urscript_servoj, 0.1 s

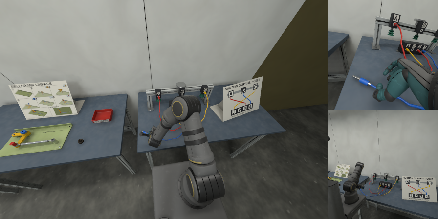R joints -3 49 29 128 39 -52 17, 447 194 49, 29 45 -84, 84 -55 0, 15, tips 14 20 90, 14 59 92, 5 37 62. Torso joints 593. Base. Head -9 49. Camera 17 148 783, 65 -10 -75, -15 -99 0
servoj([-0.0472, 0.8553, 0.5119, 2.2312, 0.6731, -0.9119, 0.3026])
rq_move(207)
set_thumb([0.014, 0.020, 0.090])
set_index([0.014, 0.059, 0.092])
set_middle([0.005, 0.037, 0.062])
set_torso([0.593])
set_base([0.000, 0.000, 0.0000])
set_head([-0.1501, 0.8495])

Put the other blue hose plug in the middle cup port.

servoj([-0.0613, 0.8937, 0.5038, 2.2013, 0.6536, -0.9244, 0.3069])
set_thumb([0.014, 0.020, 0.091])
set_base([0.000, 0.000, 0.0002])
